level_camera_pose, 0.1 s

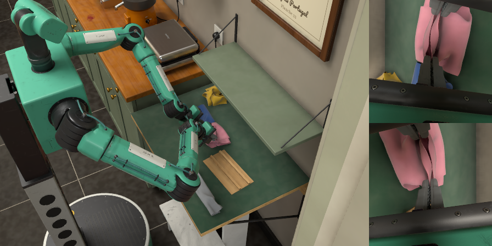R 61 1450 1280, 52 74 42, 68 -66 33, 3. L 21 1449 1357, 65 74 16, -67 66 -34, 2. Base. Camera 1504, -4 72 69, 100 5 0
R515862570552574542568434533003 L505862589565574516433566466002 B500500500

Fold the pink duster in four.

R515863570552575542568434533000 L505863589565575516433566466000
